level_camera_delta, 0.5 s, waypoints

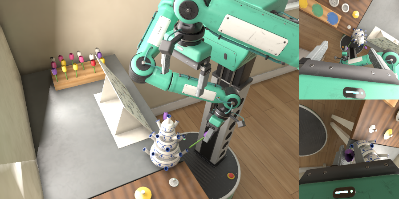R 271 917 731, -32 92 -25, -52 -39 -76, 24. L 93 443 545, -1 100 0, -68 -1 73, 110. Base. Camera 1862, 1 69 73, 100 -2 0

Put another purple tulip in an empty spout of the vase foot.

R489514497501501502499 L500500500500500500500 B500500500
